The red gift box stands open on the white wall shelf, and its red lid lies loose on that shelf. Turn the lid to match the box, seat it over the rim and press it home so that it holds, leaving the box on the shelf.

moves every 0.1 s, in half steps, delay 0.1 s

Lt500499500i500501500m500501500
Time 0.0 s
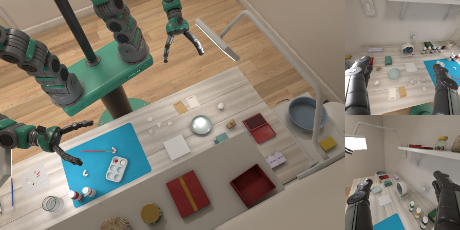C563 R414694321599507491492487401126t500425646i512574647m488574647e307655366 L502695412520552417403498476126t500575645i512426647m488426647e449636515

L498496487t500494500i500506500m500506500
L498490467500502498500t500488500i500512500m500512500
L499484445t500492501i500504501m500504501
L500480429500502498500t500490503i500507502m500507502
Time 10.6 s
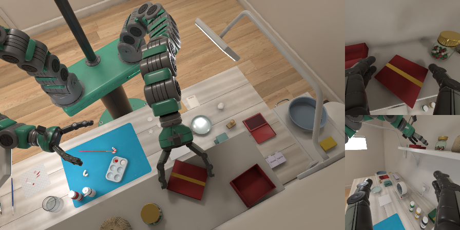C563 R414694321599507491492487401126t500425646i512574647m488574647e307655366 L502669285518547414402509484114t500566645i512435647m488435647e491671398

L508502500496538499500e563536492
L506500501498538500500
L504500501498538500500
L504504499498536500500
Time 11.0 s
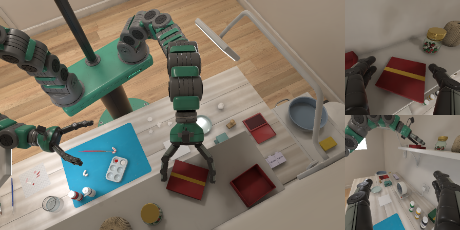C563 R414694321599507491492487401126t500425646i512574647m488574647e307655366 L502669285494545411401509511114t500566645i512435647m488435647e503678395

L504502499498534500500
L500500500500528500500
L502498500500518500500
L502500500500508500500
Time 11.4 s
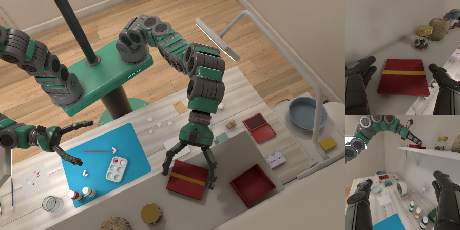C563 R414694321599507491492487401126t500425646i512574647m488574647e307655366 L502669285475544414406509533114t500566645i512435647m488435647e510678393

hold
hold
L500498500500500500500
hold
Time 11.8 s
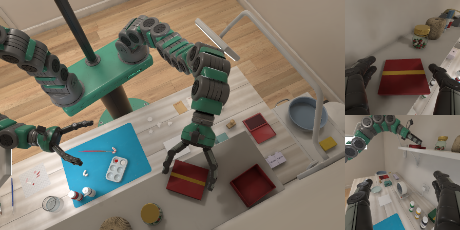C563 R414694321599507491492487401126t500425646i512574647m488574647e307655366 L502669285473544415407510535114t500566645i512435647m488435647e510678392

hold
L500514502500502500500t500501500i500499500m500499500
L499526504
L502528502
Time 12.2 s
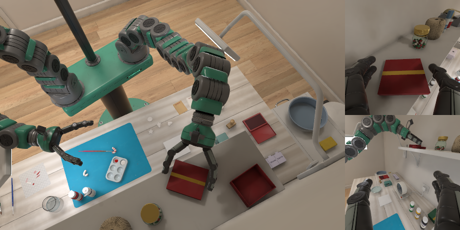C563 R414694321599507491492487401126t500425646i512574647m488574647e307655366 L502670285472544415407510535115t500566645i512435647m488434647e511681392

L500522500
hold
hold
hold
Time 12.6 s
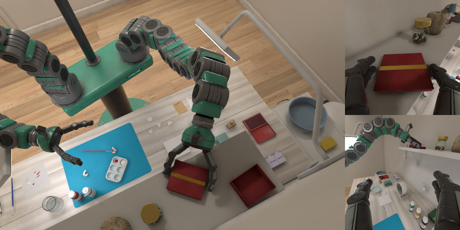C563 R414694321599507491492487401126t500425646i512574647m488574647e307655366 L502674285472544415407509536116t500567645i512434647m488434647e512684392

Lt500494500i500505500m500506500
L500500500t500488500i500510500m500511500
Lt500488500i500511500m500512500
Lt500492500i500511500m500512500
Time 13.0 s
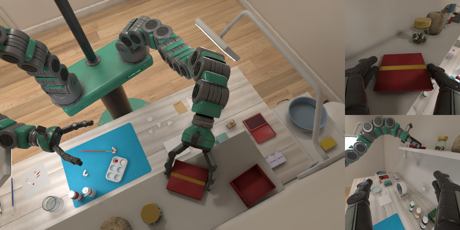C563 R414694321599507491492487401126t500425646i512574647m488574647e307655366 L502674285472544415407509536098t500558645i512443647m488443647e512684392

Lt500502501i500511500m500499500
Lt500502501i500501500m500504501
Lt500495502i500502501m500507501
Lt500489502i500504501m500512501
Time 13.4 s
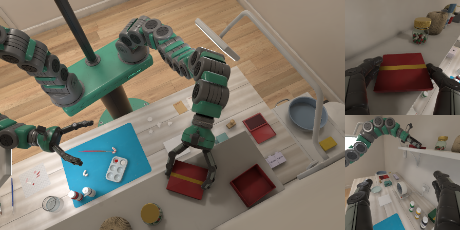C563 R414694321599507491492487401126t500425646i512574647m488574647e307655366 L502674285472544415407509536096t500559646i512449647m488444647e512684392

L500494500
L500484500t500486500i500509500m500515500
L500472500t500486499i500507499m500516500
L502464498i500506499m500518500
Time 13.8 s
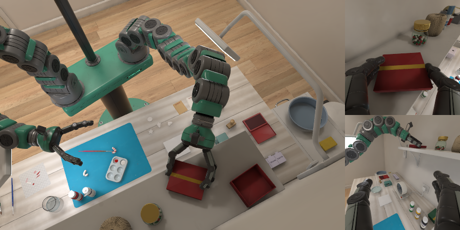C563 R414694321599507491492487401126t500425646i512574647m488574647e307655366 L502671285472544415407510536088t500555646i512457647m488443646e511680392

L507466497t500487500i500504499m500520500
L513470498m500521500
L515480499
L510492500
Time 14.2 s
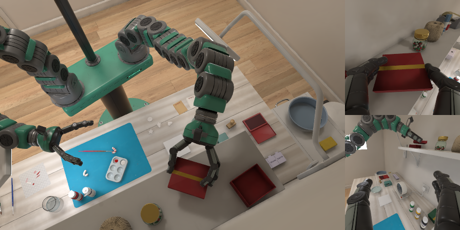C563 R414694321599507491492487401126t500425646i512574647m488574647e307655366 L505665285471544415407509536086t500556646i512461647m488444646e510671394

hold
hold
hold
L513498498500492500500
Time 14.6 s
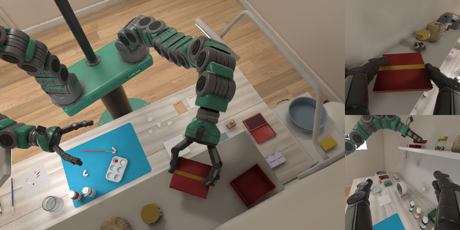C563 R414694321599507491492487401126t500425646i512574647m488574647e307655366 L505665285472544415407509536086t500556646i512461647m488444646e510670394

L527498497500484500500
L540500496500474500500
L550500496500468500500
L554500494500464500500
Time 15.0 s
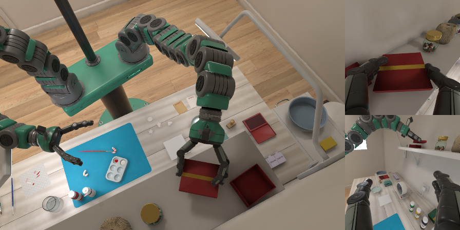C563 R414694321599507491492487401126t500425646i512574647m488574647e307655366 L513664284486544411402509520086t500556646i512461647m488444646e508669396

L556502493500462500500
L558504493500462500500
L558502495500462500500
L560500496500462500500
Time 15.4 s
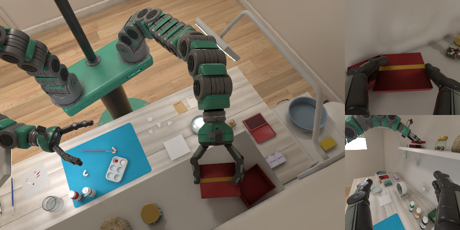C563 R414694321599507491492487401126t500425646i512574647m488574647e307655366 L526665282510545411401509493086t500556646i512461647m488444646e500659399

L556496495500462498500
L556500495502462498500
L553500492502462498500
L549502491500464500500
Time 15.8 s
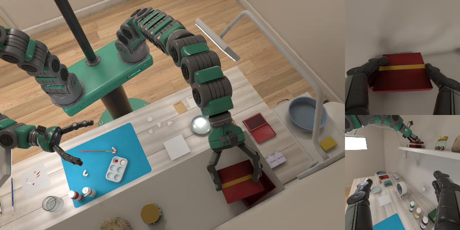C563 R414694321599507491492487401126t500425646i512574647m488574647e307655366 L538664281532545417406509468086t500556646i512461647m488444646e491654394

L542502494500470500500
R500500500 L529506496500478498500
L521512498500486498500
L506510499500492500500
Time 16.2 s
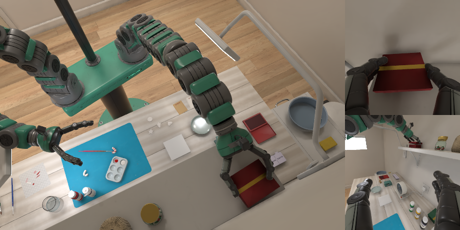C563 R414694321599507491492487401126t500425646i512574647m488574647e307655366 L545665280545545423412510454086t500556646i512461647m488444646e490658387

L504510501500496500500
L500508500
L500510500
L500516498
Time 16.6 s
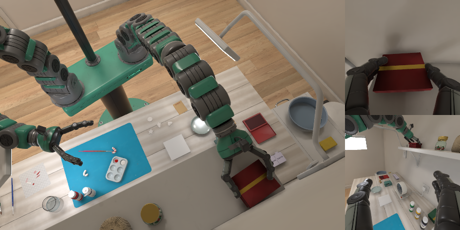C563 R414694321599507491492487401126t500425646i512574647m488574647e307655366 L545667280547545424413510452086t500556646i512461647m488444646e488657388

L500518500
L500514500
L500510500
L500512500
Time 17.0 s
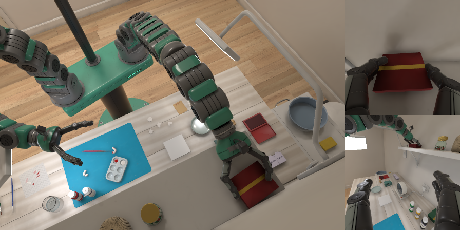C563 R414694321599507491492487401126t500425646i512574647m488574647e307655366 L545670280547545424413510452086t500556646i512461647m488444646e487656389

L500512500
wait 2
L502510500
hold
Lt500490500m500515500
L502506500t500497500m500505500
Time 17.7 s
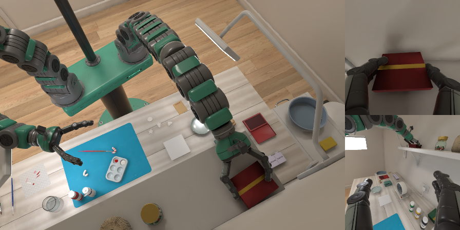C563 R414694321599507491492487401126t500425646i512574647m488574647e307655366 L545670280547545424413509452086t500556646i512461647m488443646e487656389

L502502500t500501500i500499500m500499500
L502500500t500501500i500498500
Lt500501500i500497500m500498500
Lt500502500i500497500m500498500
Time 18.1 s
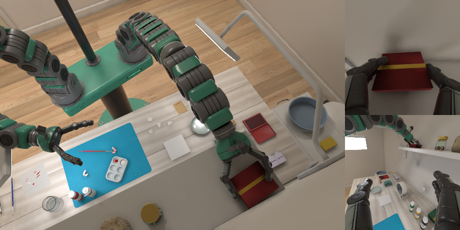C563 R414694321599507491492487401126t500425646i512574647m488574647e307655366 L546670280547545424413509452090t500558645i512460647m488441646e488656389

Lt500505500i500492500m500495500
Lt500509500i500483500m500491501
Lt500505500i500482500m500494501
Lt500501500m500499501
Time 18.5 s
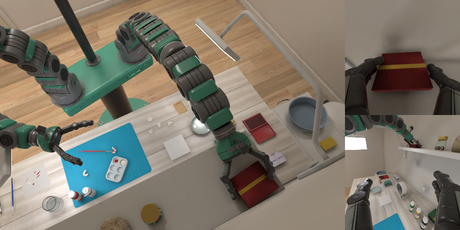C563 R414694321599507491492487401126t500425646i512574647m488574647e307655366 L546670280547545424413510452109t500565645i512445647m488433646e488656389

Lt500498500m500504500
Lt500498500m500505500
L498498502t500501500i500497500m500502500
L492488511t500507500i500491500m500494500
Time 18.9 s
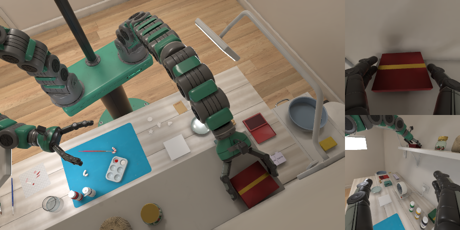C563 R414694321599507491492487401126t500425646i512574647m488574647e307655366 L545670280547545424413510452107t500563645i512439647m488437647e487656389

L485476524t500511500i500488500m500489500
L473468542i500490500e469450543
L467474555t500505500
L461480562
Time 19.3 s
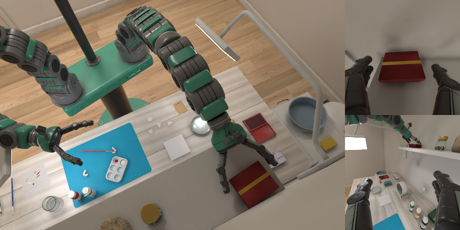C563 R414694321599507491492487401126t500425646i512574647m488574647e307655366 L541665288547545424413510452126t500574645i512427647m488426647e480646397

L459484565
L458488569
R500500500 L455488573
L454488570
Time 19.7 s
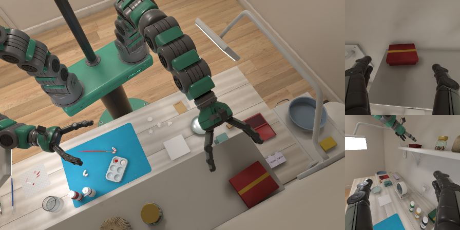C563 R414694321599507491492487401126t500425646i512574647m488574647e307655365 L532662303547544423413509452126t500574645i512426647m488426647e466633410

L462492558
L473494542
L488496520
L495496505
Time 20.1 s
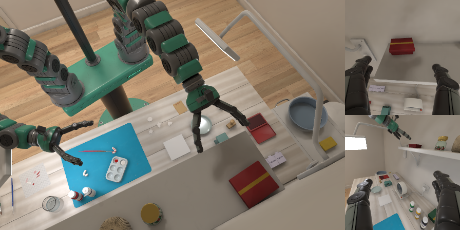C563 R414694321599507491492487401126t500425646i512574647m488574647e307655366 L526660312547544423413509452126t500574645i512426647m488426647e459628419

hold
hold
hold
hold
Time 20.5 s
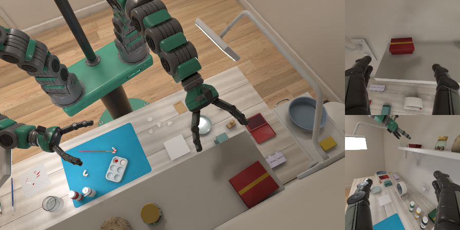C563 R414694321599507491492487401126t500425646i512574647m488574647e307655366 L526660312547545424413510452126t500574645i512426647m488426647e459628418

hold
hold
hold
hold
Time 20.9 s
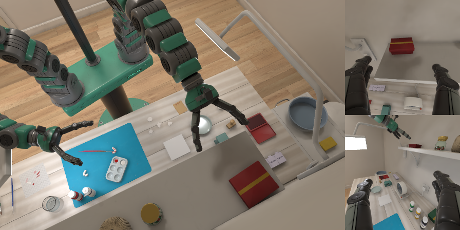C563 R414694321599507491492487401126t500425646i512574647m488574647e307655366 L526660312547545424413510452126t500574645i512426647m488426647e459628418

hold
hold
hold
hold
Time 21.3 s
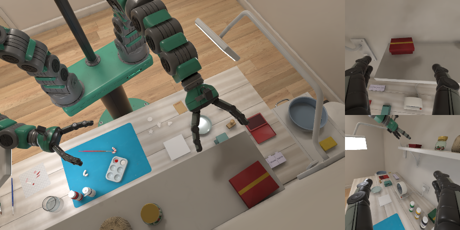C563 R414694321599507491492487401126t500425646i512574647m488574647e307655366 L526660312547545424413510452126t500574645i512426647m488426647e459628418

done
